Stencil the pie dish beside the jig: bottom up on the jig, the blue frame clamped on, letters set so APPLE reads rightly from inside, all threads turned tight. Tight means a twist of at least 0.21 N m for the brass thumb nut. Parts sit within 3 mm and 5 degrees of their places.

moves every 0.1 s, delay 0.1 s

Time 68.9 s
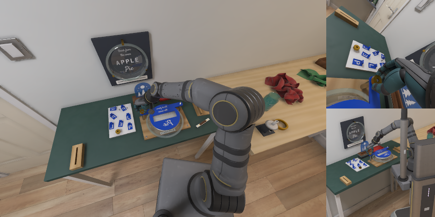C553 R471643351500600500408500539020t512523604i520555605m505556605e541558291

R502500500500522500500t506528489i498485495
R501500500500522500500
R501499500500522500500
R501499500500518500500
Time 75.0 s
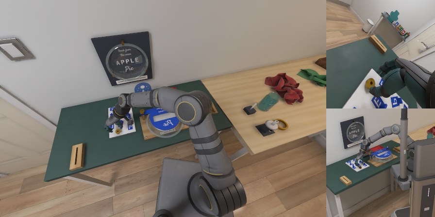C553 R437655329500600500404500472038t513514604i520565606m505564605e522574304

R501518500
hold
hold
Rt500503500i500497500m500497500
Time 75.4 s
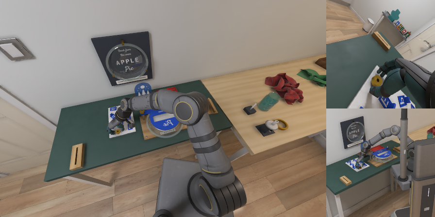C553 R437662329500600500404500472038t513514604i520565606m505564605e522577306

Rt500508500i500494500m500495500
Rt500510500i500494500m500495500
Rt500504500i500494500m500495500
Rt500504500i500495500m500495500
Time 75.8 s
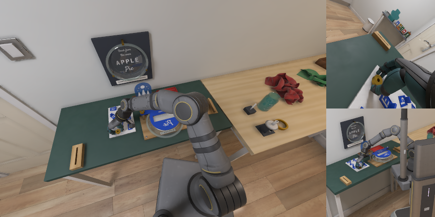C553 R437662329500600500404500473027t513520605i520560606m505560605e522577306

Rt500503499i500497499m500498499
Rt501508498i499496499m500497499
Rt501513496i499495498m500495497
R501498500m500494498
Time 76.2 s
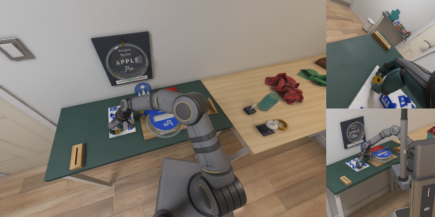C553 R437662329500600500404500473022t513523604i520556605m505557605e522577306

R501493500t501512497i499493498m500493498
R501487500
R501482500
R501481500i499494499m500494498
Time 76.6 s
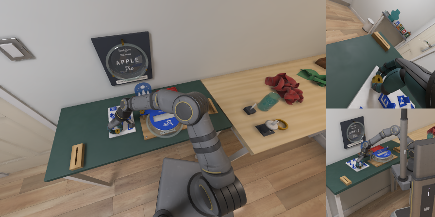C553 R437661329500600500404500473020t513524604i520555605m505557605e522576306

R501485501
hold
hold
R501498500500500499500
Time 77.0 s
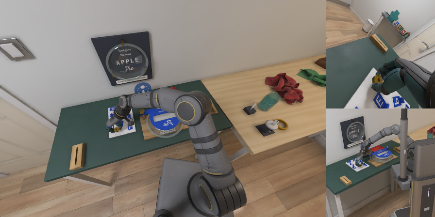C553 R437656329500600500404500472020t513524604i520555605m505557605e522574305

R501499500
hold
hold
R506492502500506500500
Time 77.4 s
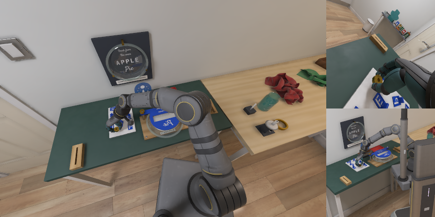C553 R437656329500600500404500473020t513524604i520555605m505557605e522574304

R512483505500512500500
R522470509500523501500
R532460513500532500500
R543455518500541500500
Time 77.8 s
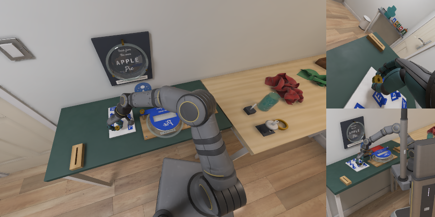C553 R440652330500600500402500483020t513524604i520555605m505557605e525570301

R553455522500546500500
R562462526500549500500
R569470529500550500500
R574480531500549500500t500512496
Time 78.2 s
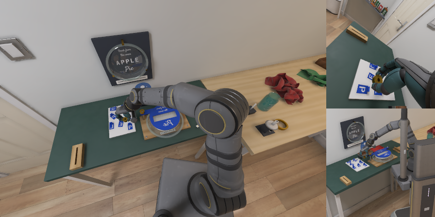C553 R454639337500600500404500528020t513524604i520555605m505557605e532556286

R577488532500548500500
R578494533500546500500
R579497533500545500500
R579498533500545500500
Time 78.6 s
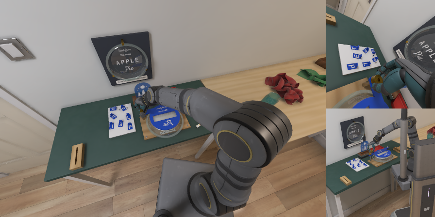C553 R477634346500600499431500572020t513524604i520555605m505557605e537550273

R579499533500545499500
R579501533500546499500
R578503534500545499500
R573507532501544499500
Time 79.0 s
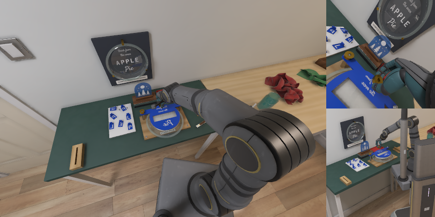C553 R501634356499600499473501596020t513524604i520555605m505557605e539549269

R566510528501541498500
R552513522501534498500
R538514516500526498500
R522511510500516499500
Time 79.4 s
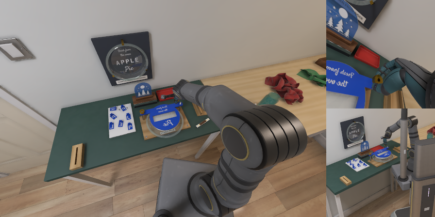C553 R522636364499600499517501598020t513524604i520555605m505557605e538550273

hold
hold
R502501501
hold
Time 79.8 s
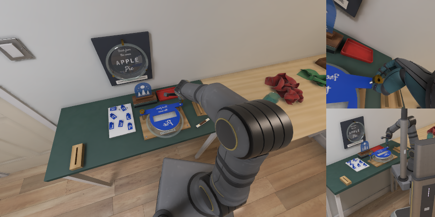C553 R527639367500600500531501595020t513524604i520555605m505557605e537551276

hold
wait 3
R500501501
R499503501
R499505502
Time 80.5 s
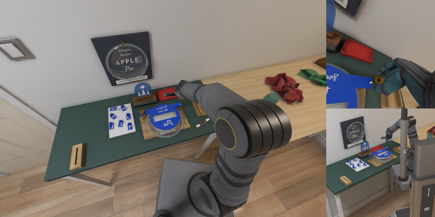C553 R527639367500600500531500595020t513524604i520555605m505557605e537551276

R500506501
R500507501
R500508500
R500507500
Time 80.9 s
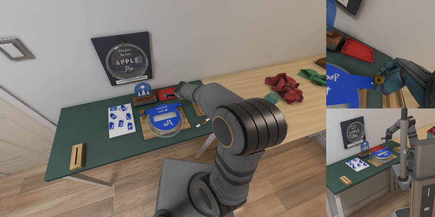C553 R527641367500600500531500595020t513524604i520555605m505557605e537552277

hold
R501502500
hold
hold
R501500500500517500500t501515496i500494498m500493497
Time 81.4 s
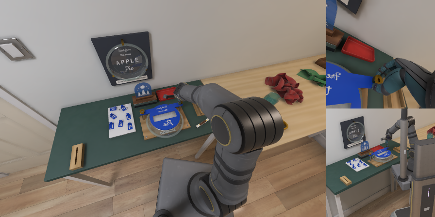C553 R527643367500600500531500595020t512523604i520555605m505557605e536552278

R501500500500534500500t502523493i499490497m499489496
R501500501500548500500t502523492
R501500501500553499500t502523491i498489496m499487495
R501500500500555499500t502521492i498490497m500488496
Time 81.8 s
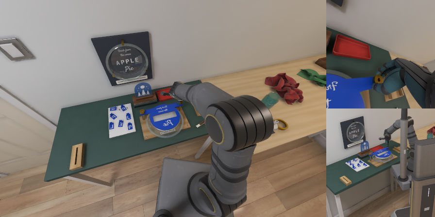C553 R527643367499600499555501584019t512525604i520555605m505557605e533553280

R501500500500556499500t501516495i499493498m500492497
R501500499500556499500t500506499i500498500m500497500
R501500499500553500500t500499500i500501500m500501500
R501501499500539500500i500501500m500501500
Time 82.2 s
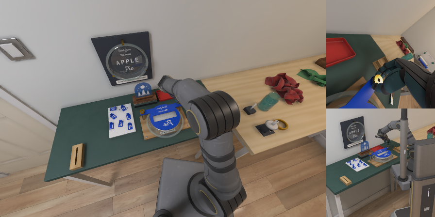C553 R527643367500600500592500538020t512524604i520555605m505557605e526559289

R499501499t500499500i500502500m500502500
R493500502t500498500i500502500m500502500
R487499502500502500500t500495500i500505500m500504500
R485500492500496500500i499505500m500504499
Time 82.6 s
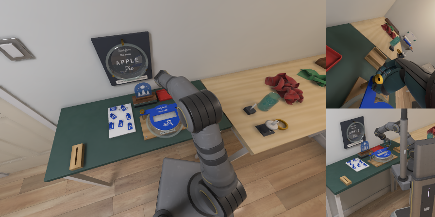C553 R526643367500600500600500506025t512522604i521558605m505560606e522565295

R488500479500491500500t501496500i499503499m501502499
R503500472500489500500i498500499
R519500474500489500500i497494499m501496499
R530500491500490500500i497490499m500497499
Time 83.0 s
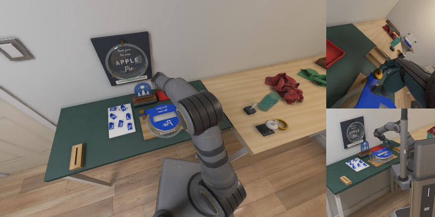C553 R523643363501600500599499511039t513517604i522572605m505566605e522562291

R534500512500491500500i499494500m500497500
R522500531500492500500i501498500
R506500541500492500500i501500501
R485499538500492500500
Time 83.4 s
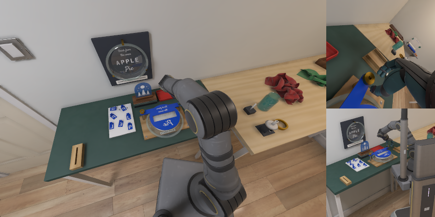C553 R532643364501600500598499521033t513517604i519561605m505563605e526559289

R471499530501492501500
R466500510500493500500t515510501
R468500486500493500500t507507500
R483499466500492500500t501502500
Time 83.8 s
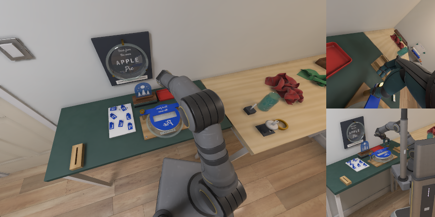C553 R526643373500600500596500529035t512515604i520562606m505562605e523564294

R501499458501492500500
R521501462500492501500t498499500m498494499
R532501472499493501500m497486498
R534500494499493501500i497489499m498488498
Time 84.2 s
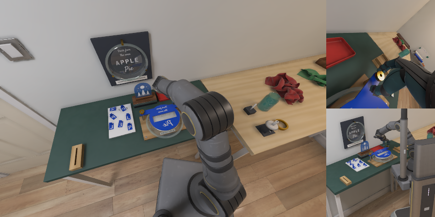C553 R524643364501600501593499538041t513517604i523571606m506570606e524558286

R531500518499493500500i498491499m500498500
R515500535500493500500i500498500
R496500541500493500500i500501500m500503501
R477500533500492500500m500502500
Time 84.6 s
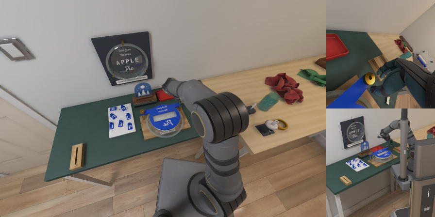C553 R533643365500600500589500545032t512516604i520560605m505560605e528557286

R464500521501492500500t509505501m500501500
R465500500501493500500t514512501
R473500477500493500500
R491499463500493500500t501502500
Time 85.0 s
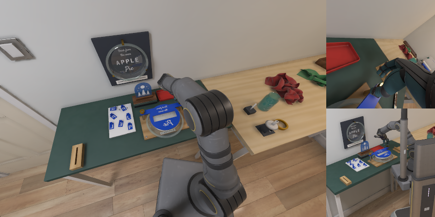C553 R524643373500600500585500552034t512515605i520562605m505562605e525560290

R511499460500492500500t498499500
R529501468499493500500
R539501480499493500500m497485498
R536500502499493500500i497489500m498487498
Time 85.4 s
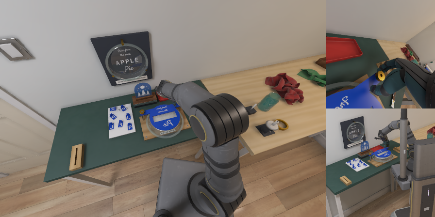C553 R524643363501600501580499559042t513517605i523571606m507571606e528555281

R525500525500493500500m500497500
R505500538500493500500i500498500m500501500
R486500539500493500500
R469500526500492500500i500501500m500502500
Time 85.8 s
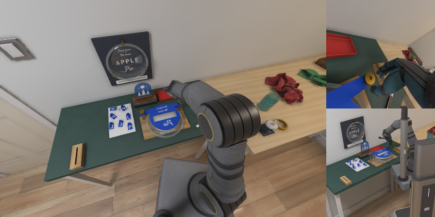C553 R533643367501600500576500565032t512516605i520561606m505560605e530555283

R460500511501492501500t510505500
R465500491500492501500t515512501
R480500471500493501500t507507500
R501499462500493500500t500502500
